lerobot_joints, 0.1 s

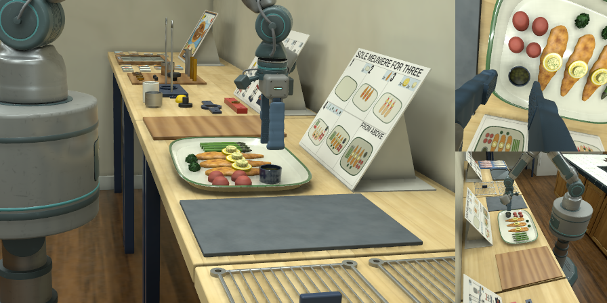R joints 21 37 109 5 34 -18, 523 -174 96, 2 5 -100, 13 99 5, 57. Torso joints 261. Base. Camera 9 -1530 430, 29 93 -25, 96 -29 3
{"j1.pos": 20.8, "j2.pos": 37.5, "j3.pos": 108.7, "j4.pos": 5.2, "j5.pos": 33.9, "j6.pos": -17.9, "grip.pos": 63, "t1.pos": 260.7, "forward.pos": 0.0, "left.pos": 0.0, "turn_left.pos": 0.0}

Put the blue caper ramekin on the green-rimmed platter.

{"j1.pos": 21.2, "j2.pos": 32.3, "j3.pos": 107.9, "j4.pos": 4.5, "j5.pos": 40.1, "j6.pos": -17.4, "grip.pos": 63, "t1.pos": 260.7, "forward.pos": 0.0, "left.pos": 0.1, "turn_left.pos": 0.0}
